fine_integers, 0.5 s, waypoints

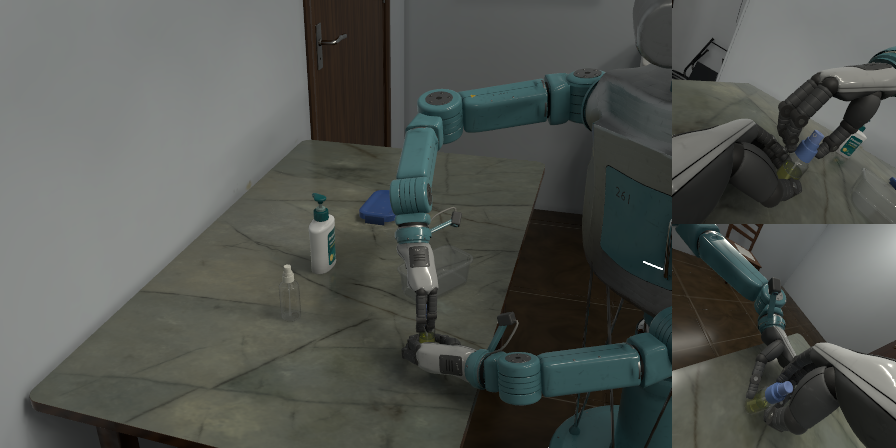R 579 -63 82, 0 -1 -100, 41 91 -1, 35, tips 15 22 124, 21 72 125, 4 71 125. L 577 -54 37, -29 -90 -31, -95 30 1, 23, tips 15 -28 124, 19 -65 125, 5 -66 125. Camera 1168 910 866, -35 -81 -46, -91 42 -4
57946,-6277,8166,-6656,-30700,130,3488,1501,2156,12425,2114,7177,12519,438,7110,12497,57707,-5429,3729,11759,-15966,8408,2305,1469,-2756,12409,1883,-6522,12491,467,-6599,12467

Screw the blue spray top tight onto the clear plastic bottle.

57951,-6113,8178,957,-31398,-50,3421,1494,2225,12437,2109,7180,12525,440,7131,12504,57709,-5426,3732,11758,-15969,8407,820,1792,-6144,11020,1996,-4290,11637,501,-5531,12021
